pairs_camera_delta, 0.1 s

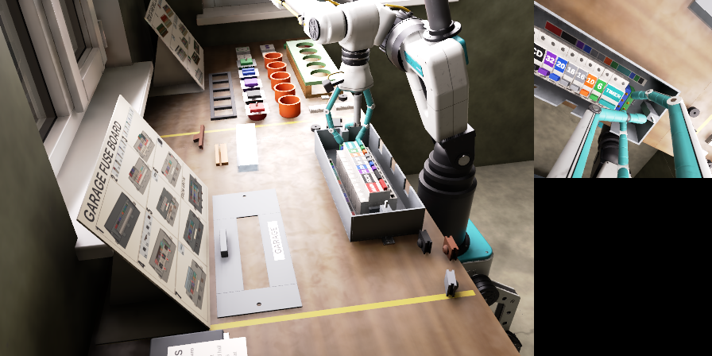R 205 -89 1175, 6 83 56, -12 -55 82, 46, tips 0 39 171, 21 12 200, -21 13 200. Base. Camera 666, -6 -83 -56

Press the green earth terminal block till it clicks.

position x=+1 y=-4 z=-2 rotation rx=-0.3 ry=+0.0 rz=+0.0 grip=+1 thumb thumb_x=+0 thumb_y=+0 thumb_z=+0 index index_x=+0 index_y=+0 index_z=+0 middle middle_x=-1 middle_y=+0 middle_z=+0 | base forward=+0 left=+0 turn_left=+0.0
